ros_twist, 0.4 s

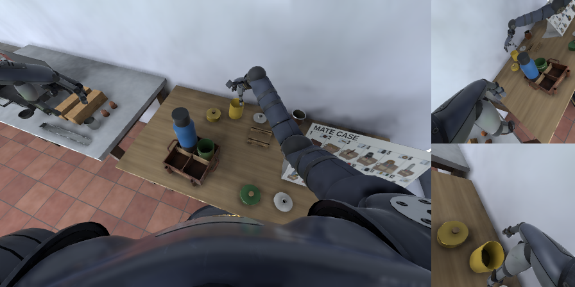R 712 -175 161, 4 -3 -100, 98 19 4, 96, tips 15 -9 124, 24 102 125, 6 103 125, -10 40 66, -21 39 60. L 455 390 400, 0 -1 -100, -64 77 -1, 56, tips 15 -11 125, 24 -82 125, 6 -82 125, -10 -40 66, -21 -40 59. Base. Head -5 60. Camera 117 -5 704, 50 -4 -87, -9 -100 0

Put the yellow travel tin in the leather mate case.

right_twist: {linear: {x: 0.026, y: -0.017, z: -0.049}, angular: {x: 0.04, y: 0.08, z: -0.15}}
right_gripper: {position: 0.095}
right_thumb: {thumb_x: 0.000, thumb_y: 0.000, thumb_z: 0.000}
right_index: {index_x: 0.000, index_y: 0.000, index_z: 0.000}
right_middle: {middle_x: 0.000, middle_y: 0.000, middle_z: 0.000}
right_ring: {ring_x: 0.000, ring_y: 0.000, ring_z: 0.000}
right_little: {little_x: 0.000, little_y: 0.000, little_z: 0.000}
left_twist: {linear: {x: 0.000, y: 0.000, z: 0.000}, angular: {x: 0.00, y: 0.00, z: 0.00}}
left_gripper: {position: 0.056}
left_thumb: {thumb_x: 0.000, thumb_y: 0.000, thumb_z: 0.000}
left_index: {index_x: 0.000, index_y: 0.000, index_z: 0.000}
left_middle: {middle_x: 0.000, middle_y: 0.000, middle_z: 0.000}
left_ring: {ring_x: 0.000, ring_y: 0.000, ring_z: 0.000}
left_little: {little_x: 0.000, little_y: 0.000, little_z: 0.000}
cmd_vel: {linear: {x: 0.000, y: 0.000}, angular: {z: 0.000}}
head: {pan: 0.00, tilt: 0.00}
